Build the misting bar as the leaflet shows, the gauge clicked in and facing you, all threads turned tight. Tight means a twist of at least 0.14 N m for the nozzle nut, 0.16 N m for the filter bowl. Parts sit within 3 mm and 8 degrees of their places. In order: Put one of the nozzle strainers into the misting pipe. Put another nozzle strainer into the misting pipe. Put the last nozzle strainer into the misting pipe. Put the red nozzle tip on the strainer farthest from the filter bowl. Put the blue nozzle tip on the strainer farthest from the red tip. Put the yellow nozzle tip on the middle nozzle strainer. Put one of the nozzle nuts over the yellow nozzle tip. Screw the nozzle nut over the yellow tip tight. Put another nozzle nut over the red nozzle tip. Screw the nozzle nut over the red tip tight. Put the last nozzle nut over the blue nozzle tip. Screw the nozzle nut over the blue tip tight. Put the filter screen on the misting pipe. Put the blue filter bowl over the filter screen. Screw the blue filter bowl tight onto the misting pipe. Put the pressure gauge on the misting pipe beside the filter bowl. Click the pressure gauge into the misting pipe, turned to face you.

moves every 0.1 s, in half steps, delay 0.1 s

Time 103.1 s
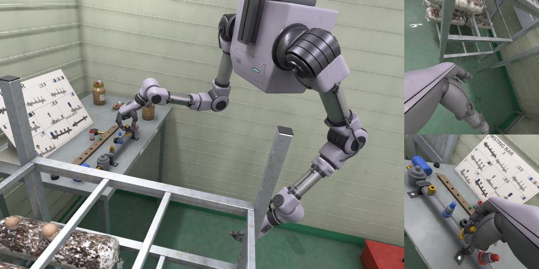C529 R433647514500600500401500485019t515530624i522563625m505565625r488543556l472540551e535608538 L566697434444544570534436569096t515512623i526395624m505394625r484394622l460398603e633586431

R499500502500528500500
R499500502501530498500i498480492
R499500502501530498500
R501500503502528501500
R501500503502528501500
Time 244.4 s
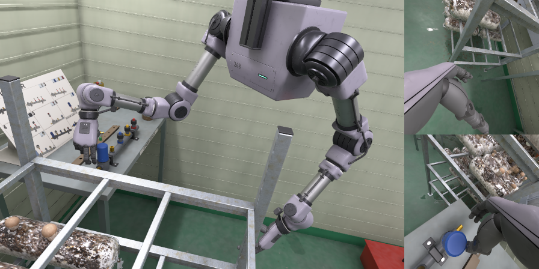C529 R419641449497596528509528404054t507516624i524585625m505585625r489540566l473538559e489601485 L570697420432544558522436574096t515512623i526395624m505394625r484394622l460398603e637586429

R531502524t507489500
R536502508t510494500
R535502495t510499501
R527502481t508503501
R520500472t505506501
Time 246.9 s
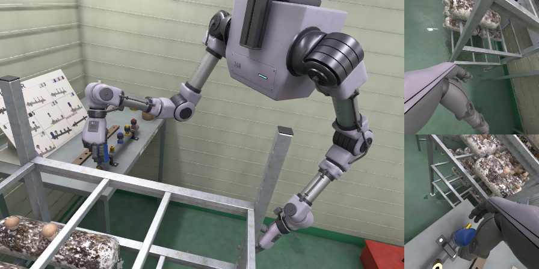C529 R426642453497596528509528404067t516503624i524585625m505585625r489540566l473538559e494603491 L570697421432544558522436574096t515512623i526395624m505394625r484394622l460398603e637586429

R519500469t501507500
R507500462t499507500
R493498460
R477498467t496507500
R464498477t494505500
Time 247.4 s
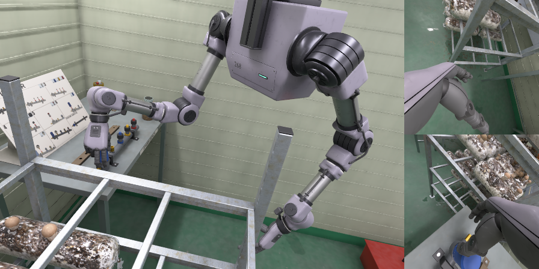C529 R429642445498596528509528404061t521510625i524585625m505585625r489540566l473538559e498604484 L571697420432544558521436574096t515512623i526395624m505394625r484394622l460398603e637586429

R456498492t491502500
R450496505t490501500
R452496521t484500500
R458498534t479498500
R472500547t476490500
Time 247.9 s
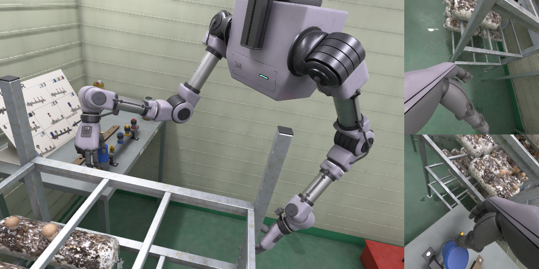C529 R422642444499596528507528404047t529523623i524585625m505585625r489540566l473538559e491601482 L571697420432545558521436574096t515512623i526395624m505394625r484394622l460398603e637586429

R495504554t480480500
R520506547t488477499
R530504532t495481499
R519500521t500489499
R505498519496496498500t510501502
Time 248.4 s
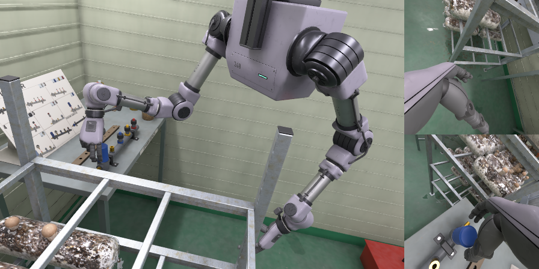C529 R423642454497596528509528404068t502503622i524585625m505585625r489540566l473538559e492603491 L570697420432544558522436574096t515512623i526395624m505394625r484394622l460398603e637586429

R499494519483478495500t512506502
R499488519469460491500t510507502
R499486517463454489500
R498486514465458490500t502502500
R499492508477474493500
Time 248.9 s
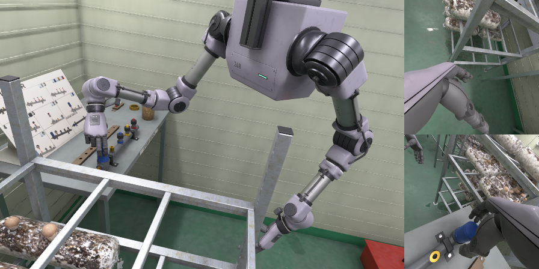C529 R424640458498600507536507407063t515507625i524585625m505585625r489540566l473538559e487601503 L570697420432544558522436574096t515512623i526395624m505394625r484394622l460398603e637586429

hold
R500500500498498499500
hold
hold
Rt500502500i500497500m500498500
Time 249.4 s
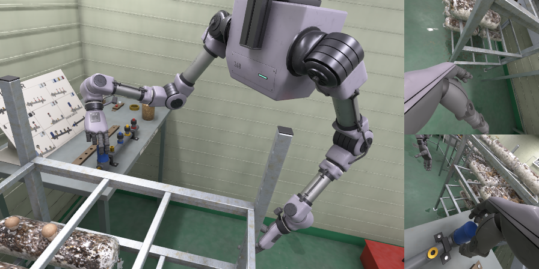C529 R423639458500600500543500410062t515508624i524585625m505585625r489540566l473538559e484599508 L570697420432544558522436574096t515512623i526395624m505394625r484394622l460398603e637586429

Rt500505500i499494500m500495500
Rm500495500
Rt500505500i499495500m500495500
Rt500504500i500495500m500495500
Rt500504500i500495500m500495500
Rt500504500i500495500m500495500
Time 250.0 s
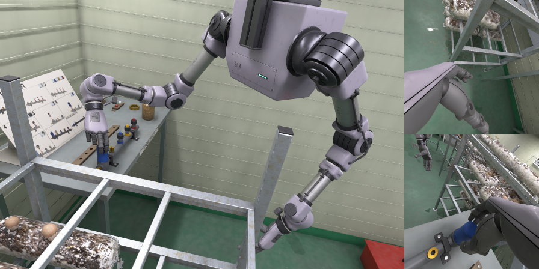C529 R423639458500600500543500410048t515515624i523577625m505578625r489540566l473538559e484599508 L570697420432544558522436574096t515512623i526395624m505394625r484394622l460398603e637586429

Rt500504500i500496500m500495500
Rt500504500i500496500m500495500
Rt500504500i500496500m500499500
R500500500t500504500i500501500
Rt500504500
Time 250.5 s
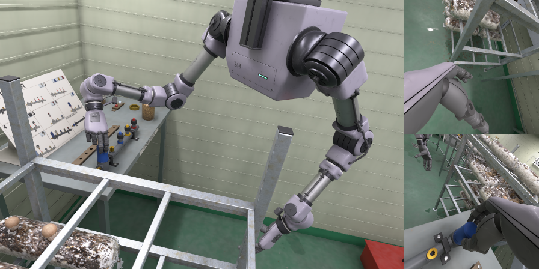C529 R423639458500600500543500410037t515521624i523572625m505573626r489540566l473538559e484599507 L570697420432544558521436574096t515512623i526395624m505394625r484394622l460398603e637586429

Rt499500500i500500501m500499500
Rt500510498i499494499m500493498r500500499l500500499
Rt501519495i499489498m500489496r500500497l500500497
Rt501516496i499491498m500491497
R500500500500502500500t502518495i499491498m500490497r500500497
R500500500500512500500t502519495r500500497l500500498
R500500500500522500500l500500498
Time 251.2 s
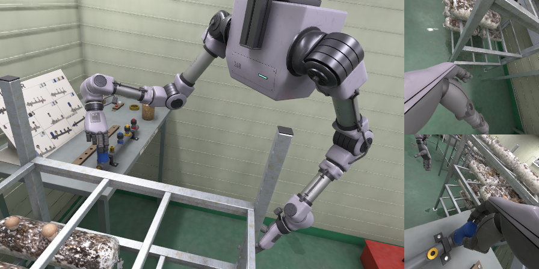C529 R423639458500600500542500409034t515523624i523571625m505572625r489540562l473538556e484599508 L570697420432544558522436574096t515512623i526395624m505394625r484394622l460398603e637586429

R500500500500528500500t503521495i499490498m500489497r500500497l500500498
R498500499500528500500t505524493i499489497m500487496r500501497l500501498
R498500499500522500500t507527492i499487497m500486495l500501498
R498500499500516500500t508528491m500485495r500501498l500501498
R498500499500494500500t509528491r500501498l500501498
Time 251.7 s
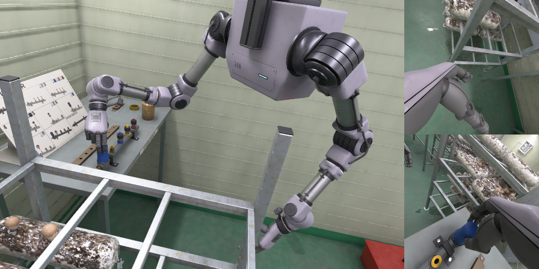C529 R424639458500600500523500403033t511523624i523571625m505572625r488541558l473539553e488600512 L570697420432544558521436574096t515512623i526395624m505394625r484394622l460398603e637586429

Rt510528491
hold
Rt509528491i499486496m500486495r500501499l500501499
hold
Rt505516496i499492498m500492497
R500500500t500502500i500499500m500499500r500499501l500499501
Rt500499500i500501500m500501500
hold
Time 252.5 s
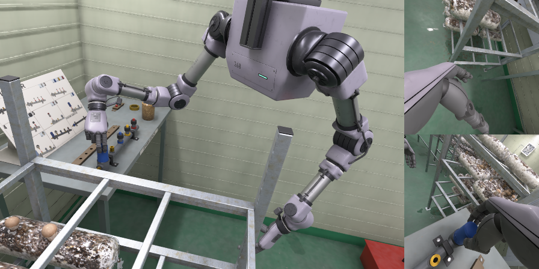C529 R424639458500600500527500404036t512521624i523572625m505573625r488542556l472539551e487600511 L570697420432544558521436574096t515512623i526395624m505394625r484394622l460398603e637586429

Rt501500500i500501500m500501500
Rt501500500i500501500m500501500
Rt501496500i500505500m500505500
Rt502491500i501508500m500508500r500499504l500499503
R500496500t502488500i501510500m500510500r500499505l500499505
R500486500t502490500i501509500m500509500r500498506
R500474500t501495500i500505500m500505500r500500506l500499504
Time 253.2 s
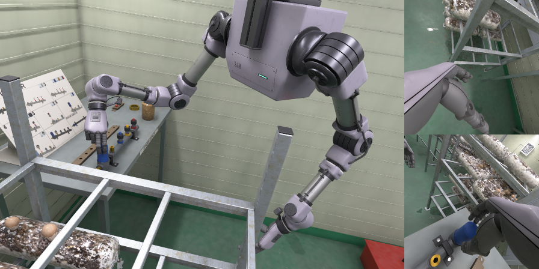C529 R424639458500600500526500403056t514511624i524582625m505583625r489540560l473538555e487600511 L570697420432544558522436574096t515512623i526395624m505394625r484394622l460398603e637586429

R500464500m500501500r500500504l500499503
R500462500
R500470500r500500501
R500478500l500500501
hold
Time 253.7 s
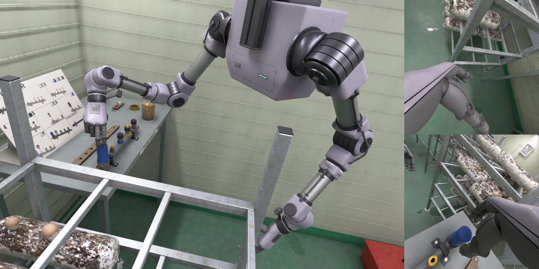C529 R424631458500600500526500403062t515508624i524585625m505585625r489540565l473537559e486599513 L570697420432544558522436574096t515512623i526395624m505394625r484394622l460398603e637586429

hold
hold
B504500500
B515501500
B531503499
B542504499
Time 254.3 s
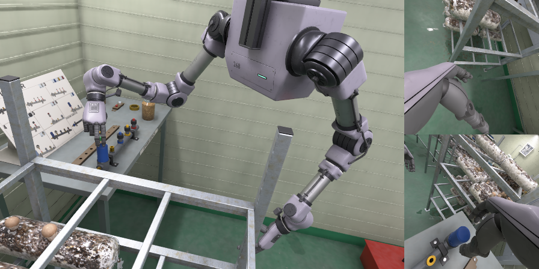C529 R422630457501600500526500403062t515508624i524585625m505585625r489540566l473537560e483598512 L569697420432544558521436574096t515512623i526395624m505394625r484394622l460398603e635586428

B545504499
B538503500
B522502500
hold
hold
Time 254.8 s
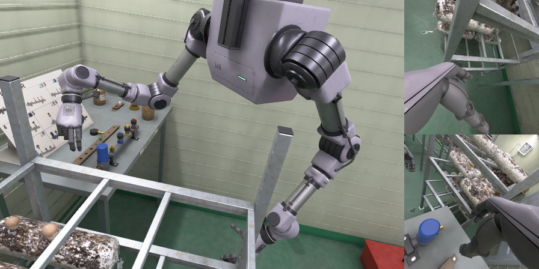C529 R405629445500600500526500403062t515508624i524585625m505585625r489540566l473537560e468598501 L552697407432544558522436574096t515512623i526395624m505394625r484394622l460398603e620586417

hold
hold
hold
R499500502500502500500
R499504508506512496500
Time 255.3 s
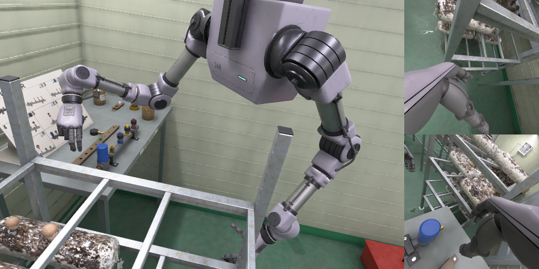C529 R407630446500600500526500403062t515508624i524585625m505585625r489540566l473537560e468598501 L553697408432544559522436574096t515512623i526395624m505394625r484394622l460398603e620586417

R495510517510524491500
R492520529518538483500
R490526541524552479500
R491526544528558479500
R489528547529560477500
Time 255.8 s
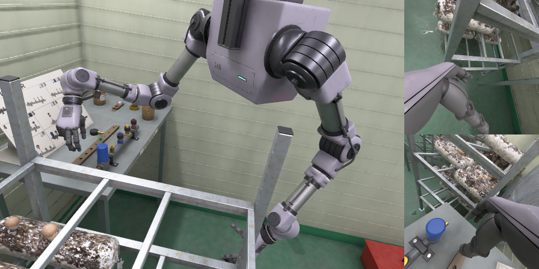C529 R405633452512599510500510400062t515508624i524585625m505585625r489540566l473537560e469598503 L553697408432544559522436574096t515512623i526395624m505394625r484394622l460398603e620586417

R487528547529562477500
R486528549528562479500
R486526549527562483500
R486524550528566485500
R486522549526566489500
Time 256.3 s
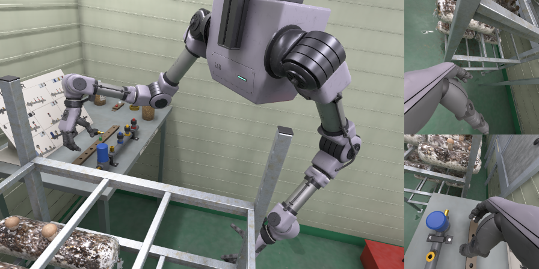C529 R403640465540589519453538420062t515508624i524585625m505585625r489540566l473537560e469598504 L553697408432544559522436574096t515512623i526395624m505394625r484394622l460398603e620586417

R488522549527566492500
R488522549526566494500
R486522549526566494500
R486520550526566495500
R487518553527566498500
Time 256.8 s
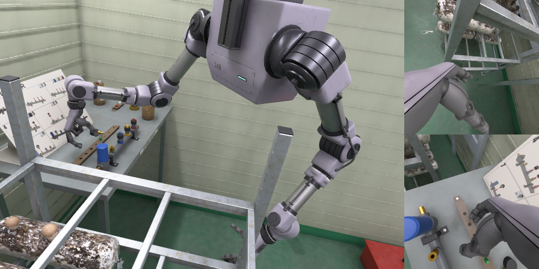C529 R401646478557582509423557471062t515508624i524585625m505585625r489540566l473537560e469598506 L553697408432544559522436574096t515512623i526395624m505394625r484394622l460398603e620586417

R487516557527568503500
R486514555527566507500
R485514557527564509500
R486514555526564511500
R486512559527566513500
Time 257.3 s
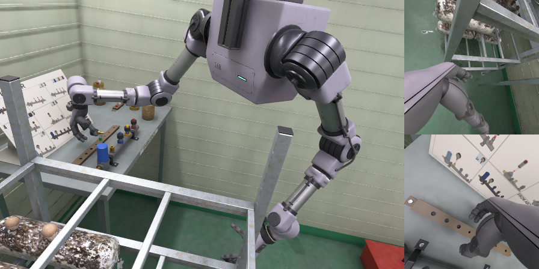C529 R397650492556583493423555532062t515508624i524585625m505585625r489540566l473537560e469597508 L553697408432544559522436574096t515512623i526395624m505394625r484394622l460398603e620586417

R487508562528566516500
R489504565529564519500
R489502565529560523500
R489500565528560527500
R488498566530560527500
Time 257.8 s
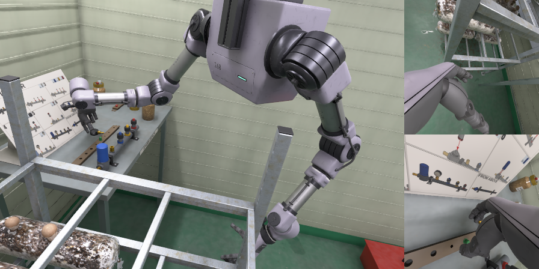C529 R393652508536592487450530581062t515508624i524585625m505585625r489540566l473537560e469597510 L553697408432544559522436574096t515512623i526395624m505394625r484394622l460398603e620586417

R489496565530558527500
R488498560528554527500
R491512542520538519500
R496524520510518508500
R500522504503508503500
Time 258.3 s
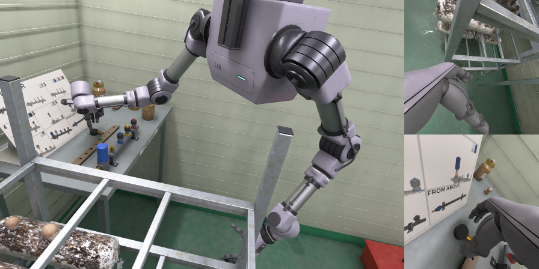C529 R389653524510599499491502600062t515508624i524585625m505585625r489540566l473537560e468596509 L553697408432544559522436574096t515512623i526395624m505394625r484394622l460398603e620586417

hold
hold
R500500500
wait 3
R500514500502498501500t500501500i500499500
R499528502t501509500i500496500m500496499r500500499l500500499
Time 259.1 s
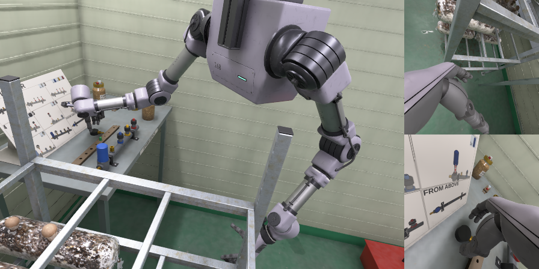C529 R389656524509600500495500600062t515508624i524585625m505585625r489540566l473537560e467596508 L553697408432544559522436574096t515512623i526395624m505394625r484394622l460398603e620586417

R500534500500498500500t500502500i500498500m500499500r500500501l500501500
R500530500t501507500i500496500m500497500r500500501
R500520500t500498500i500499500m500500501r500500501
Rm500499500
Ri500501500l500499500
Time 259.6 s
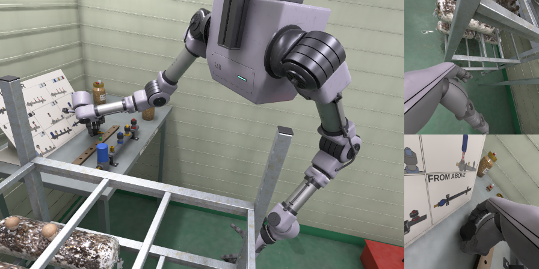C529 R389663525509600501494500600053t515514624i524581625m505582625r489540566l473538560e467597505 L553697408432544558522436574096t515512623i526395624m505394625r484394622l460398603e620586417

hold
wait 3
Rt500504500i500496500m500497500
Rt500505500i500495500m500495500
Rt500505500
Rt500504500i500495500m500495500
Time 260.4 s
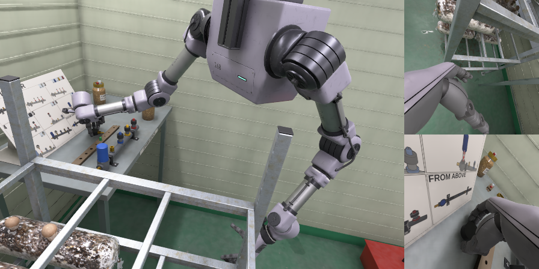C529 R389663525509600501494500600049t515515624i523578625m505579625r489540566l473537560e467597505 L553697408432544559522436574096t515512623i526395624m505394625r484394622l460398603e620586417

Rt500504500i500495500m500495500
Rt500504500i500495500m500495500
Rt500504500i500495500m500495500
Rt500504500i500495500m500495500
Rt500504500i500495500m500495500
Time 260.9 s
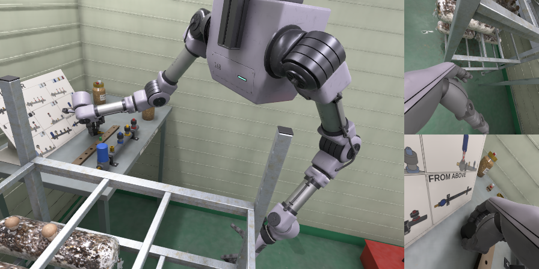C529 R389663525509600501494500600037t515520624i523571625m505572625r489540566l473537560e467597505 L553697408432544559522436574096t515512623i526395624m505394625r484394622l460398603e620586417

Ri500499500m500499500
Rt501513498i500496499m500496498r500500498l500501498
Rt502521495i499492498m500492497r500500497l500500497
R500492500t502523494i499489497m500489496
R500476500t502523494i499487497m500487496r500500497l500500498
R504464495493492501500r500500497l500500498
R514464486480480507500l500500498
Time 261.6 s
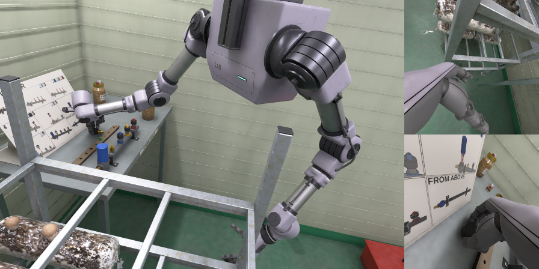C529 R389660524508600501494500600033t515523624i523570625m505570625r489540563l473537557e467597506 L553697408432544559522436574096t515512623i526395624m505394625r484394622l460398603e620586417

R524468478468468510500r500500497l500500498
R532474470458460513500
R532478465453454513500t502523493r500501497l500501498
R534480464451452514500
R532480464451452514500
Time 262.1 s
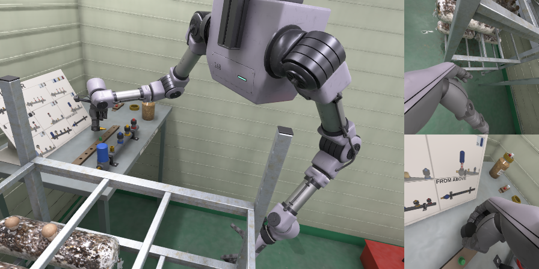C529 R394653518503597474465525590033t515522624i522569625m505570625r489540559l473538554e482593530 L553697408432544559522436574096t515512623i526395624m505394625r484394622l460398603e620586417

R533480462451454514500r500501498l500501498
R532480459449454514500
R531482461450454512500
R528482464452454512500
R526484468455458514500
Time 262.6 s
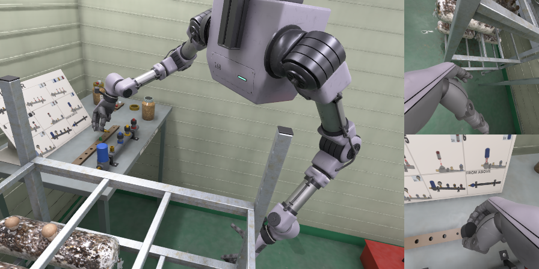C529 R403647506510578439429549551033t515522624i522569625m505570625r488542556l472539551e486567557 L553697408432544559522436574096t515512623i526395624m505394625r484394622l460398603e620586417

R523484471460462514500
R519486475465468512500
R514488476468470510500
R515488474466468510500
R520484467461462512500
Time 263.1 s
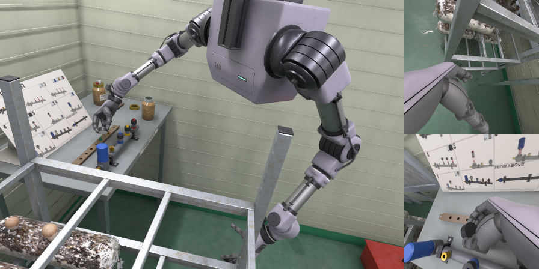C529 R410643497527556422414551507033t515522624i522569625m505570625r488542556l472539551e480556561 L553697408432544559522436574096t515512623i526395624m505394625r484394622l460398603e620586417

R522482463455458514500
R524480458452456517500
R523480455450454516500
R525482456450454516500
R525482454453454515500
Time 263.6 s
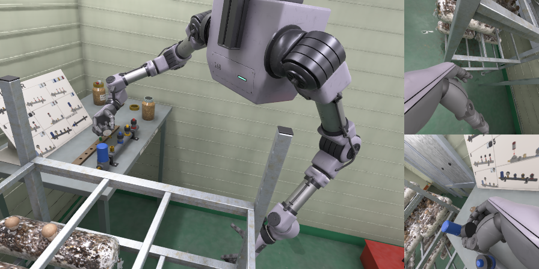C529 R417638487552529420416533458033t515522624i522569625m505570625r488542556l472539551e479571552 L553697408432544558522436574096t515512623i526395624m505394625r484394622l460398603e620586417

R527482455455454514500
R522488462461460512500
R514508476473474508500
R507522488486486503500
R503518497
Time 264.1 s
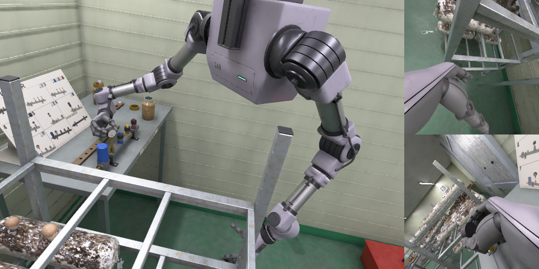C529 R424634478575510435435501424033t515522624i522569625m505570625r488542556l472539551e470587531 L553697408432544558522436574096t515512623i526395624m505394625r484394622l460398603e620586417

R501506498
hold
hold
hold
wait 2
R501494503497510503500
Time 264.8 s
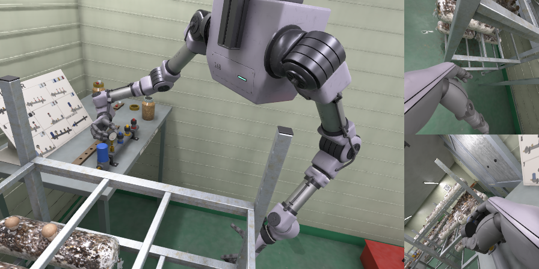C529 R425636477577509437436500423033t515522624i522569625m505570625r488542556l472539551e468588527 L553697408432544559522436574096t515512623i526395624m505394625r484394622l460398603e620586417

R503488503494520504500
R507484505492528503500
R505482504490530504500t501523494r500501500l500501500
R505484504490530504500
R505488504491526505500
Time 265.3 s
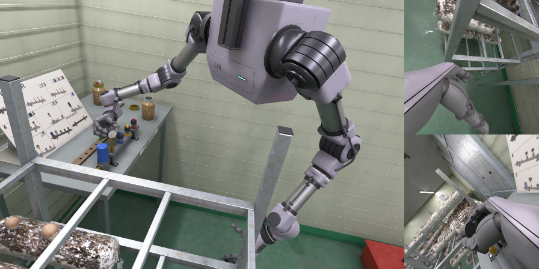C529 R425633477564507424424494435033t515522624i522569625m505570625r488542556l472539551e476586537 L553697408432544559522436574096t515512623i526395624m505394625r484394622l460398603e620586417

R504492502495516502500
hold
hold
hold
hold
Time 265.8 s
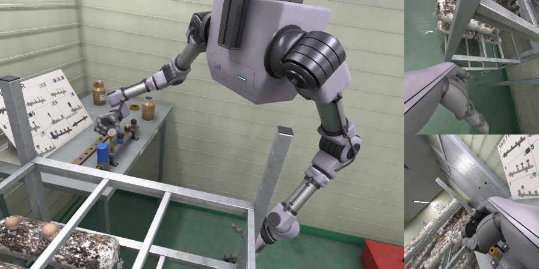C529 R425631478554505416417490445033t514522624i522569625m505570625r488543556l472540551e481584542 L553697408432544559522436574096t515512623i526395624m505394625r484394622l460398603e620586417

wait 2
R498506499503490499500
R496512498505480498500
R493518495509472495500
R493520495511468494500
R495518496510470496500t504523494
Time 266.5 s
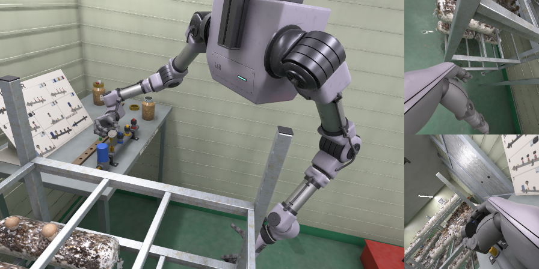C529 R425634478564507424424494435033t514522624i522569625m505570625r488543556l472540551e476586536 L553697408432544558522436574096t515512623i526395624m505394625r484394622l460398603e620586417

R495514496508476497500
R499508497505486498500
hold
R499500502502498501500
hold
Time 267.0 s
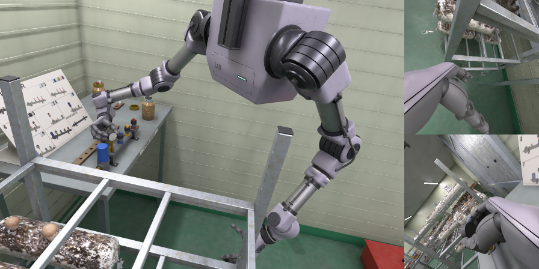C529 R425637477577508436436500423033t515522624i522569625m505570625r488543556l472540551e468588527 L553697408432544558522436574096t515512623i526395624m505394625r484394622l460398603e620586417

hold
hold
R502502501
R500504500
R501508498
R501508498
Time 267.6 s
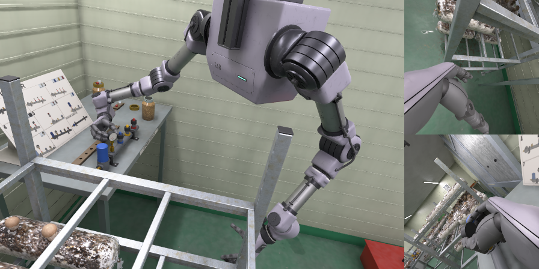C529 R425637477577509437436500423033t515522624i522569625m505570625r488543556l472540551e468588526 L553697408432544559522436574096t515512623i526395624m505394625r484394622l460398603e620586417

R500506500
R500504500
R500504500
hold
R500500500t501524494
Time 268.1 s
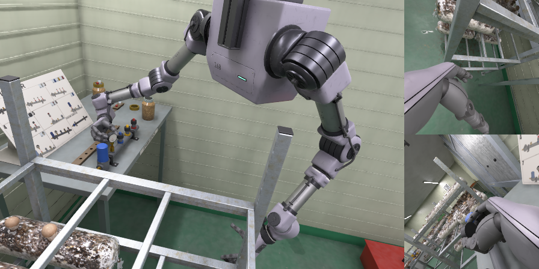C529 R425639477577509437436500423033t516522624i522569625m505569625r488543556l472540551e467589525 L553697408432544559522436574096t515512623i526395624m505394625r484394622l460398603e620586417

hold
hold
hold
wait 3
R502496501
hold
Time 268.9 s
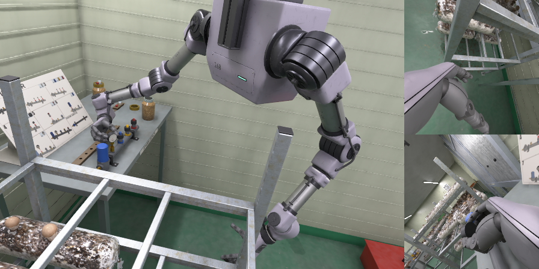C529 R425639477577509437436500423033t516522624i522569625m505569625r488543556l472540551e467589525 L553697408432544559522436574096t515512623i526395624m505394625r484394622l460398603e620586417

R502498501
R500502500
R500504500
R500504500
R500500500
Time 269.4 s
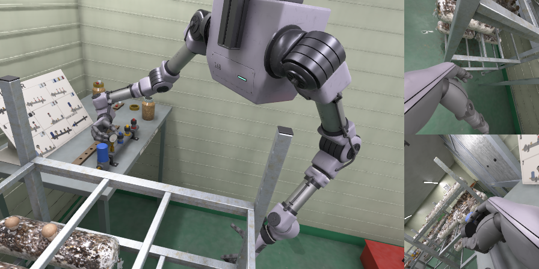C529 R425639477577509437436500423033t515522624i522569625m505569625r488543556l472540551e467588525 L553697408432544559522436574096t515512623i526395624m505394625r484394622l460398603e620586417

hold
hold
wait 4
R500498500
R500496500
R499496497
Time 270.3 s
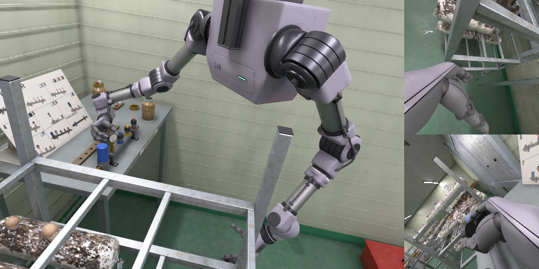C529 R425638477577509437436500423033t515522624i522569625m505570625r488543556l472540551e467588525 L553697408432544559522436574096t515512623i526395624m505394625r484394622l460398603e620586417

R497498497
hold
R498504499
hold
R500504500
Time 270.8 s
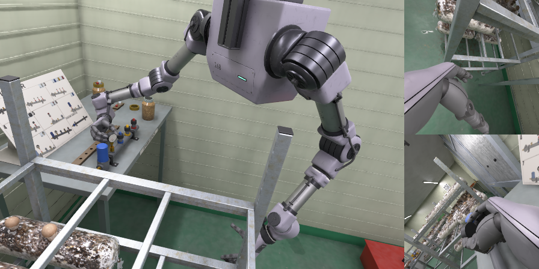C529 R424638477577509437436500423033t515522624i522569625m505570625r488543556l472540551e467588525 L553697408432544559522436574096t515512623i526395624m505394625r484394622l460398603e620586417

hold
R500502500
R501502498
R500502500
R500502500
